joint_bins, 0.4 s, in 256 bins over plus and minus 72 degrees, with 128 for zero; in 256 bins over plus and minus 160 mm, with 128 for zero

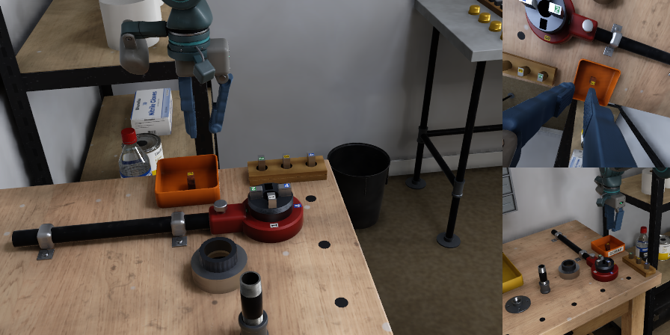R joints 25 56 57 1 65 79, 696 -310 124, 3 -1 -100, 97 -25 3, 21. Torso joints 249. Camera 862 514 594, -25 -79 -55, -94 33 -5

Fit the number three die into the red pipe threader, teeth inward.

133 102 178 128 104 123 59 128
